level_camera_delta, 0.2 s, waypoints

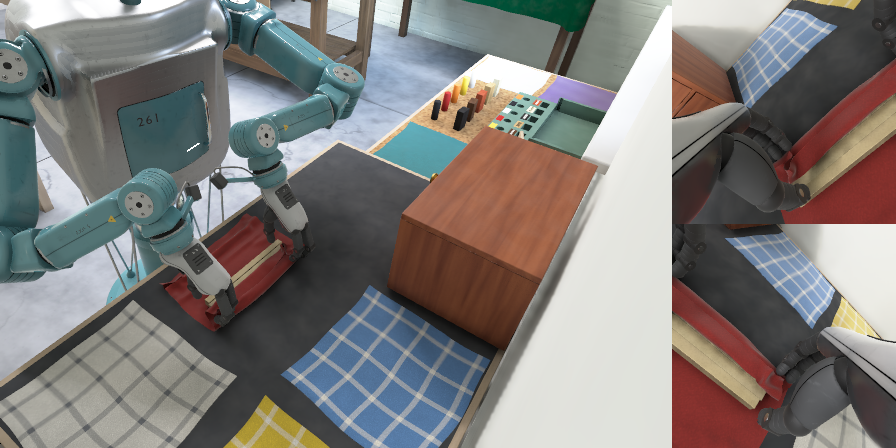R -177 654 511, -11 99 9, 81 14 -57, 45, tips 15 17 124, 21 77 125, 4 77 125. L -64 655 659, -11 99 8, -81 -14 57, 45, tips 15 -17 124, 22 -78 125, 4 -77 125. Base. Camera 687, 4 67 74, 100 -6 0

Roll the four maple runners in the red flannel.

R500500500500500500491t500504500i500495500m500496500 L500500500500500500492t500496500i500504500m500504500
